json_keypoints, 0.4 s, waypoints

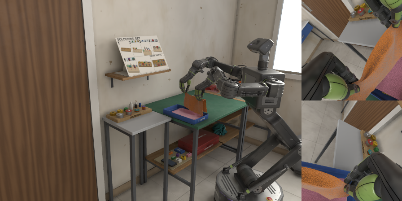R 525 -162 202, -1 -1 -100, 96 29 -1, 0, tips 16 38 125, 22 51 126, 4 50 126, -13 47 122, -28 49 110. L 448 -19 187, 2 1 -100, -100 -7 -2, 0, tips 15 -37 126, 20 -52 126, 4 -52 127, -13 -47 122, -28 -49 109. Base. Camera 897 1612 711, -6 -95 -31, -100 6 0
{"right": {"points": [525.7, -161.0, 321.7, 514.9, -164.9, 201.8, 534.1, -159.0, 201.6], "thumb": [15.6, 38.2, 124.8], "index": [22.1, 50.7, 125.7], "middle": [4.0, 50.3, 126.4], "ring": [-12.6, 46.5, 121.8], "little": [-28.1, 49.0, 109.7]}, "left": {"points": [446.2, -19.9, 307.1, 438.5, -19.6, 186.9, 458.5, -18.2, 187.3], "thumb": [14.7, -37.2, 125.9], "index": [19.8, -51.9, 126.0], "middle": [3.9, -51.9, 126.7], "ring": [-12.7, -47.3, 121.7], "little": [-27.6, -49.3, 109.2]}, "base": [0.0, 0.0, 0.000]}

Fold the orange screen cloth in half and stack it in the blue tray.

{"right": {"points": [526.1, -161.8, 321.4, 515.4, -165.3, 201.6, 534.6, -159.5, 201.3], "thumb": [16.9, 57.9, 117.3], "index": [20.2, 39.6, 121.0], "middle": [4.6, 43.5, 123.1], "little": [-27.9, 49.8, 109.6]}, "left": {"points": [446.7, -20.6, 306.8, 439.0, -20.0, 186.7, 458.9, -18.6, 187.0], "thumb": [17.3, -61.5, 117.0], "index": [19.5, -38.8, 121.1], "middle": [4.7, -44.2, 122.8], "little": [-27.7, -49.5, 109.2]}, "base": [-0.4, 7.5, 0.049]}
